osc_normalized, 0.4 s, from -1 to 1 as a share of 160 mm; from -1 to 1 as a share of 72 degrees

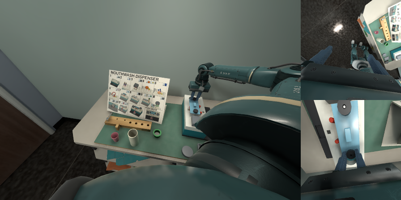R 345 -585 173, 0 0 -100, 67 75 0, 25. L 392 278 620, 0 0 -100, 0 -100 0, 110. Base. Head -35 42. Camera 97 -48 619, 61 -43 -67, -57 -82 0

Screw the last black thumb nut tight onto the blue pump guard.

[0.000, 0.004, -0.001, 0.000, 0.000, -0.661, 1.00, 0.000, 0.000, 0.000, 0.000, 0.000, 0.000, -1.00, 0.000, 0.000, 0.000, 0.000, 0.000]
